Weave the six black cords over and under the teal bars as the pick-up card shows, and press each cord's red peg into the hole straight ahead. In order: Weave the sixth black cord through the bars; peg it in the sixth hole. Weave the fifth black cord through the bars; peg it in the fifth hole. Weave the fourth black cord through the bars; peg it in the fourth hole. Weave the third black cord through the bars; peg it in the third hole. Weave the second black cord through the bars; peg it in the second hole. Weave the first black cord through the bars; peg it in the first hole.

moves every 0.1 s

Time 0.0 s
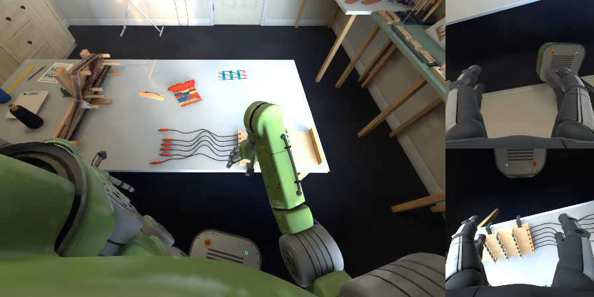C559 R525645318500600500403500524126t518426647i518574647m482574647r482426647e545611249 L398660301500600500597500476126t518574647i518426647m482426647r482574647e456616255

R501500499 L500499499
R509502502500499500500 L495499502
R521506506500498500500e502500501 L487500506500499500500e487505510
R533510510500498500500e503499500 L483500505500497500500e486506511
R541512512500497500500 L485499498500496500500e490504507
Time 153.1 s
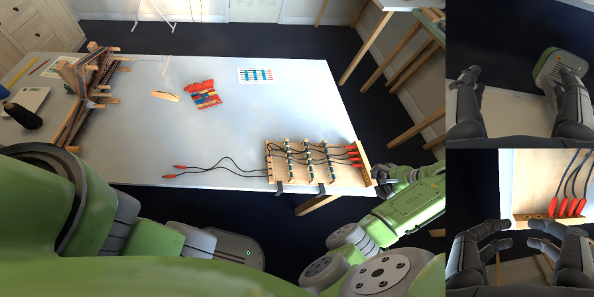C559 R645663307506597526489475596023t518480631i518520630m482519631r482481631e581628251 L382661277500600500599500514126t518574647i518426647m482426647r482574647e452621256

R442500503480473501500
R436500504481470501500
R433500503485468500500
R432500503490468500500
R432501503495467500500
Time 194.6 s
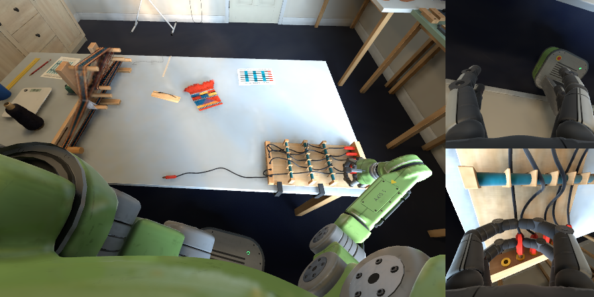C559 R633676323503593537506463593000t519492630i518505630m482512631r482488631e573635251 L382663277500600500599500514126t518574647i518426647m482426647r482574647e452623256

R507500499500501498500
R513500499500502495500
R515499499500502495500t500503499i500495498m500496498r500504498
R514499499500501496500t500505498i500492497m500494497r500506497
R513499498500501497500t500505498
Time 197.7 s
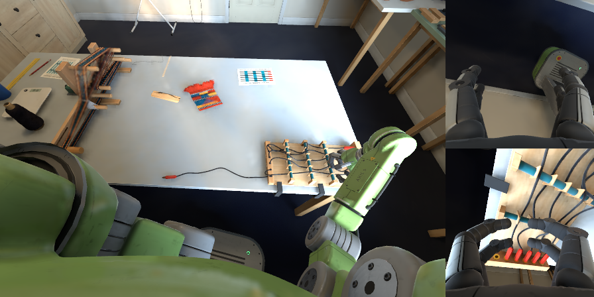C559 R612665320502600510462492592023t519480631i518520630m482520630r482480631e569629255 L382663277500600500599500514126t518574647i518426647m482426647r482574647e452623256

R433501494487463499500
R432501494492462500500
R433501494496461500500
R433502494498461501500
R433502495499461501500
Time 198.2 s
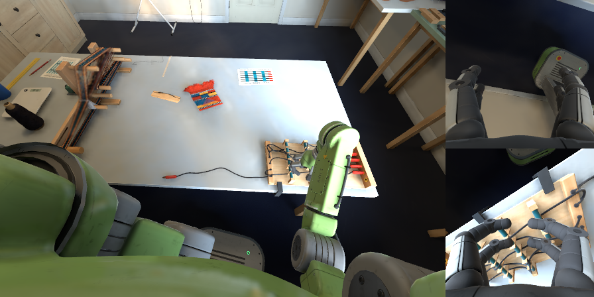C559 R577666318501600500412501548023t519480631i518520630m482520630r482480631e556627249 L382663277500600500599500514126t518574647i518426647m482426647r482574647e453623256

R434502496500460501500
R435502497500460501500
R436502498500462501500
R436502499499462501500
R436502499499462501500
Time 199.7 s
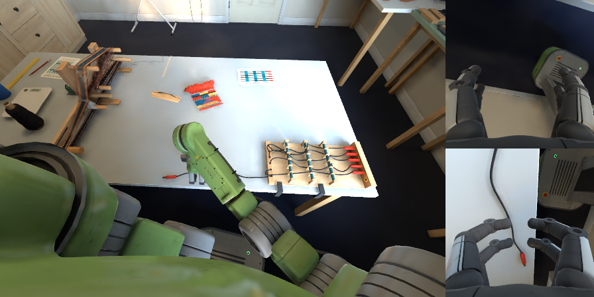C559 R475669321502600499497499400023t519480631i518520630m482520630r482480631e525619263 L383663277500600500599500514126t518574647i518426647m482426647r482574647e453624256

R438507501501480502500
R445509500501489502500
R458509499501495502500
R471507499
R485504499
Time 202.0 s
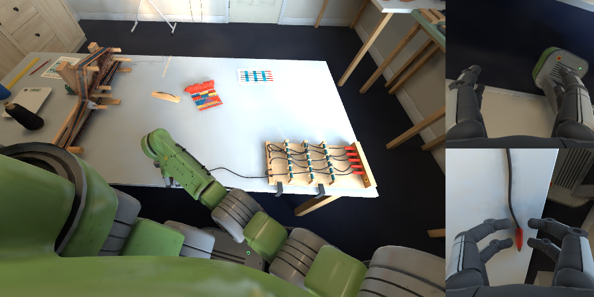C559 R452679322500600499508499400023t519480631i518520630m482520630r482480631e509615270 L383663277500600500599500514126t518574647i518426647m482426647r482574647e453623256

R501511500501501500500
R501509499
R501505499
hold
hold
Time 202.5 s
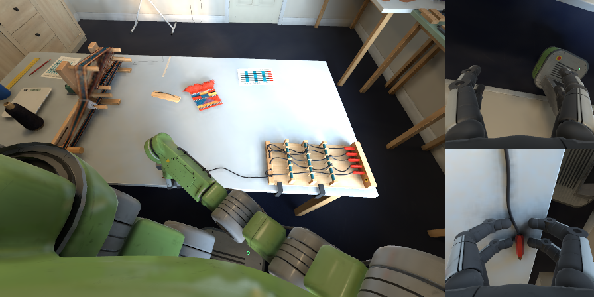C559 R452683322500600500507500400023t519480631i518520630m482520630r482480631e509616270 L383663277500600500599500514126t518574647i518426647m482426647r482574647e453623256

Rt500503500i500498501m500498501r500503500
Rt500506500i500496501m500495501r500505500
Ri500495500m500495500r500505500
Ri500495500m500494500r500505500
Rt500503500i500495500m500494500r500505500
Ri500495500m500495500r500505500
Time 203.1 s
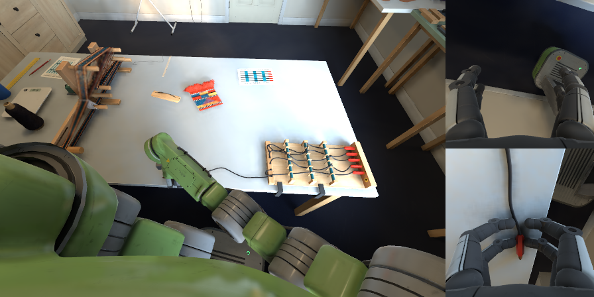C559 R452683322500600500507500400011t519487631i518514631m482514631r482486631e509617270 L383663277500600500599500514126t518574647i518426647m482426647r482574647e453623256

Rt500503500i500495500m500500499r500500499
Rt500504500i500495500m500500499r500500499
Ri500495500
Rt500504500i500495500
Rt500504500i500495500
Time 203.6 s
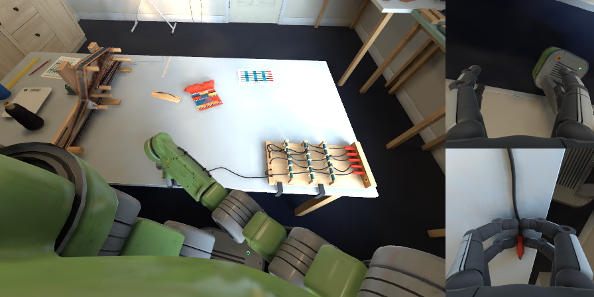C559 R452683322500600500507500400000t519492631i518507631m482514631r482486631e509616270 L383663277500600500599500514126t518574647i518426647m482426647r482574647e453623256

Rt500504500i500494500
Rt500504499i500494499
Rt500502498i500496498m500497499r500503499
Rt500504496i500493495m500493497r500506497
Rr500506497
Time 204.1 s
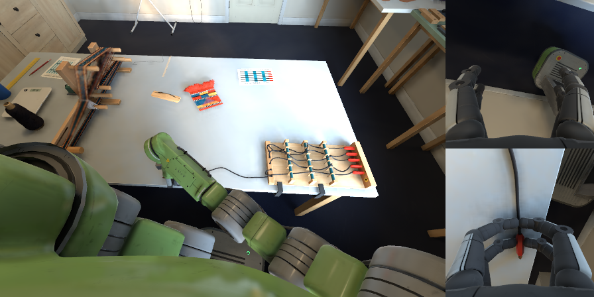C559 R452683322500600500507500400000t519492632i518506632m482512630r482487630e509616270 L383663277500600500599500514126t518574647i518426647m482426647r482574647e453623256

Ri500493495
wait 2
R500493499
R501485499
R501475499500501500500t499505497r500506498
R503471499500503500500i500492495m500494497r500506497
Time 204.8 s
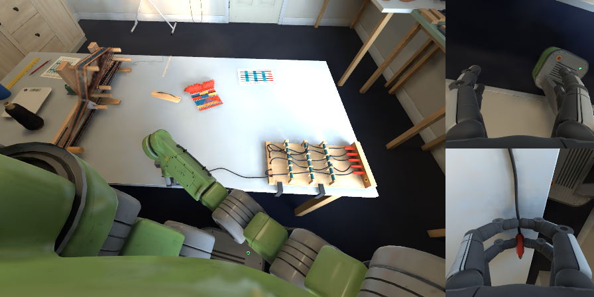C559 R452677322500600500506500400000t519492631i518506632m482512630r482488630e509615270 L383663277500600500599500514126t518574647i518426647m482426647r482574647e453623256

R508475499500509500500
R514482499500517500500t500506496
R522489499500527500500
R527492499500535500500
R531495499499540500500
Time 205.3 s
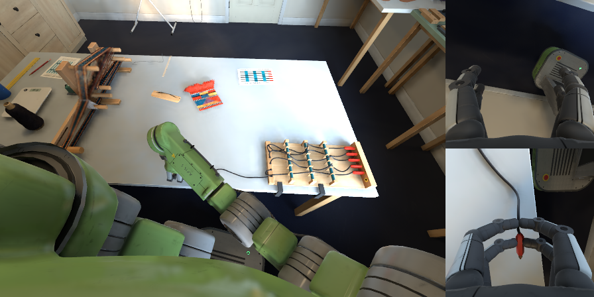C559 R461669322500600501469500405000t518492632i518506632m482512630r482488630e515617267 L383663277500600500599500514126t518574647i518426647m482426647r482574647e453623256

R533497500499542500500
R533498500499543499500
R532499499500543499500
R532499499500542499500
R533500500500542500500
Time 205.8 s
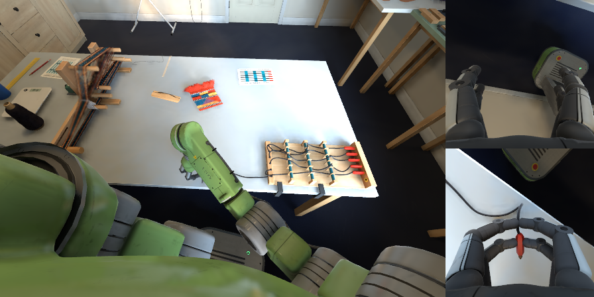C559 R477668322500600500412500453000t518492631i518506632m482512630r482488630e525623263 L383663277500600500599500514126t518574647i518426647m482426647r482574647e453623256

R532499500500543500500
R532500500499543499500
R532500501499542499500
R532500501500542500500
R532499501500542500500e514505494
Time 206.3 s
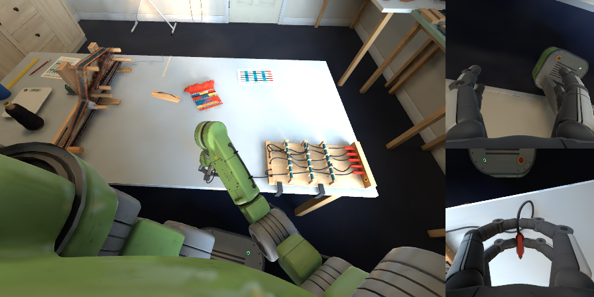C559 R494668322499600500404499529000t518492631i518506632m482512630r482488630e533628260 L383663277500600500599500514126t518574647i518426647m482426647r482574647e453623256

R532499501500543500500e514500493 Le500500500
R532499501500543499500
R532500501500542499500
R532499502500542500500
R534499502500542500500
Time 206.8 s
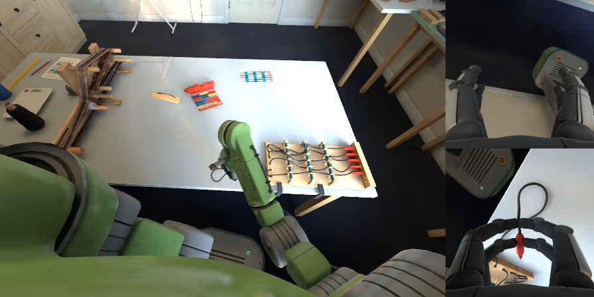C559 R510668323500600500452499588000t518492631i518506632m482512630r482488630e540631256 L383664277500600500599500514126t518574647i518426647m482426647r482574647e453624256

R538499500500542500500
R543500498499539500500
R550499494499526501500
R553499491500512503500
R546498491501504508500
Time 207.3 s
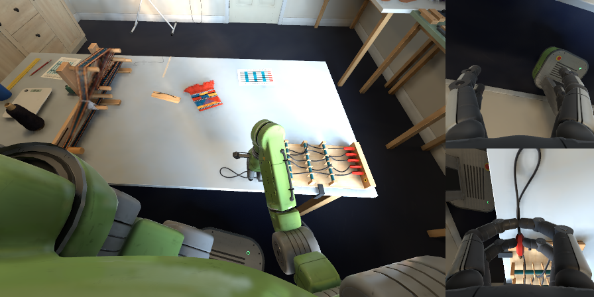C559 R534668321497600500505500600000t518492631i518506632m482512630r482488630e547633250 L383664277500600500599500514126t518574647i518426647m482426647r482574647e453624256

R535497494501500514500
R527497497501499518500
R522497498501499520500
R519498499501499519500
R516498499501499516500
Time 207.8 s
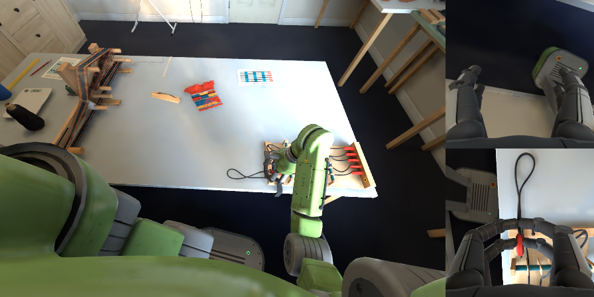C559 R547666320466594502505500600000t518492631i518506632m482512630r482488630e554634248 L382664277500600500599500514126t518574647i518426647m482426647r482574647e452624256

R510498499501499510500
hold
R501499499500500501500
R500500499
hold
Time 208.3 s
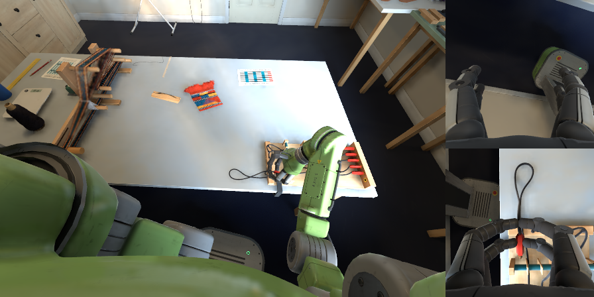C559 R549666320457590503504499600000t518492631i518506632m482512630r482488630e555633248 L382664277500600500599500514126t518574647i518426647m482426647r482574647e453624256

hold
hold
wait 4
R505507499500499505500
R510513499501499509500e505502499
R514514499501500508500e506500500
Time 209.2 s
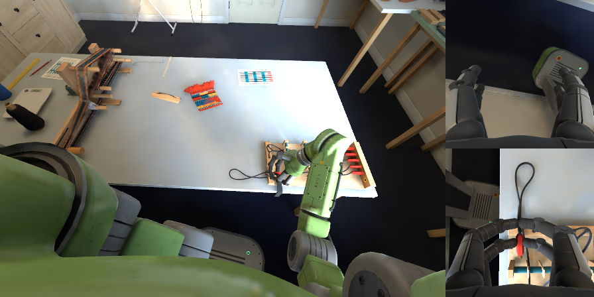C559 R551669320451587502504499600000t518492631i518506632m482512630r482488630e556634248 L383664277500600500599500514126t518574647i518426647m482426647r482574647e453624256

R516511498501500504500
R514510498500500499500
R510509498500500495500
R507509499500500490500
R505509499499500485500
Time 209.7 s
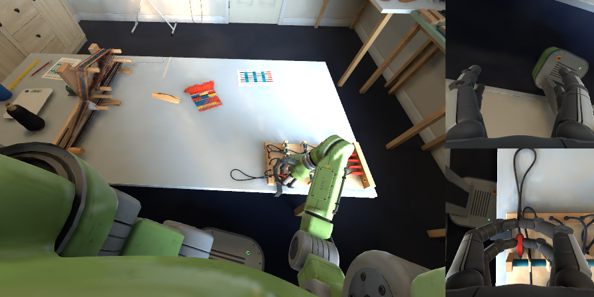C559 R557675319454589503504499600000t518492631i518506632m482512630r482488630e557635248 L382664277500600500599500514126t518574647i518426647m482426647r482574647e452625256

R503508500497500483500
R502507500494500483500
R501506500492500483500
R501506500492500484500
R503507500492500484500
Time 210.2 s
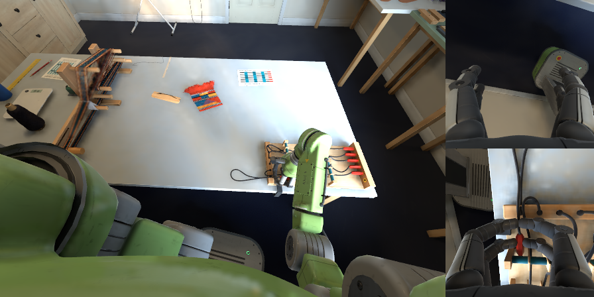C559 R559679319483598492504509600000t518492631i518506632m482512630r482488630e554634250 L382664277500600500599500514126t518574647i518426647m482426647r482574647e453625256

R504507500492499485500
R506506499493499489500
R508507497495500494500t500506497r500506497
R507507497t500502499i500497498m500497498r500503498
R503502499500500499500t500494500i500506499m500503500r500497500
